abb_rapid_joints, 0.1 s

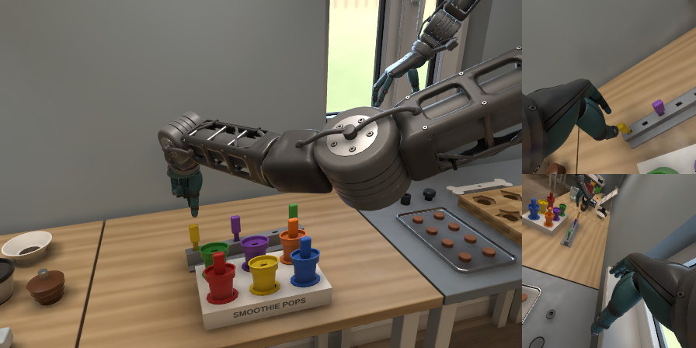R joints 2 139 -39 138 37 4 70, 355 -379 294, 0 0 -100, 91 42 0, 96, tips 15 -12 123, 21 106 124, 4 106 125, -13 107 122. L joints 58 22 -55 50 72 -54 -31, 715 165 155, 0 1 -100, -70 71 1, 16, tips 15 -25 125, 15 -69 125, 7 -43 74, -10 -40 66. Torso joints 523. Base. Camera 235 801 568, 40 -83 -40, -91 -42 -4
T_ROB_R: MoveAbsJ [2.4,138.6,-38.5,138.4,36.5,3.9,70.0], vmax, fine, tool0;
T_ROB_R: g_MoveTo 96.0;
T_ROB_R: Set_thumb [14.9,-12.0,123.1];
T_ROB_R: Set_index [21.1,105.7,124.2];
T_ROB_R: Set_middle [4.0,106.3,125.3];
T_ROB_R: Set_ring [-12.5,106.7,121.6];
T_ROB_L: MoveAbsJ [58.4,21.8,-54.7,50.3,71.6,-54.0,-31.4], vmax, fine, tool0;
T_ROB_L: g_MoveTo 16.3;
T_ROB_L: Set_thumb [14.7,-24.7,124.6];
T_ROB_L: Set_index [15.2,-68.6,125.4];
T_ROB_L: Set_middle [6.6,-43.3,73.9];
T_ROB_L: Set_ring [-9.9,-40.1,65.7];
Set_torso [522.8];
Set_base [0.0,0.0,0.0];

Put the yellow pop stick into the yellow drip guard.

T_ROB_R: MoveAbsJ [2.3,138.5,-38.5,138.4,36.6,3.9,70.0], vmax, fine, tool0;
T_ROB_L: MoveAbsJ [57.7,19.9,-54.4,46.2,71.6,-51.7,-34.3], vmax, fine, tool0;
T_ROB_L: g_MoveTo 16.1;
T_ROB_L: Set_thumb [14.9,-24.8,124.6];
T_ROB_L: Set_index [15.4,-68.2,125.6];
T_ROB_L: Set_middle [6.5,-43.0,73.5];
T_ROB_L: Set_ring [-9.9,-40.3,65.2];
Set_base [0.1,0.0,0.0];
